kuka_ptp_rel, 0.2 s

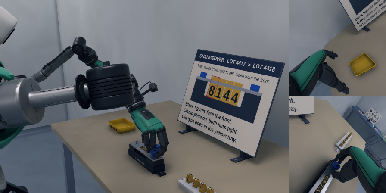R joints 112 39 -110 106 74 -104 141, 498 -204 66, 2 2 -100, 24 -97 -2, 30, tips 15 25 124, 23 69 125, 6 69 125, -10 40 66, -21 39 60. L joints 56 50 -27 113 49 -95 35, 541 251 158, 0 0 -100, -100 0 0, 96, tips 15 12 123, 23 -106 124, 6 -106 125, -10 -40 66, -21 -39 60. Torso joints 231. Base. Camera 11 -1055 511, 46 85 -27, 87 -48 -4

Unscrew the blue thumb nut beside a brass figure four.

R: PTP_REL {A1 4.24, A2 -7.36, A3 -7.39, A4 -12.28, A5 18.34, A6 -0.31, A7 17.81}
R: GRIP(29.8)
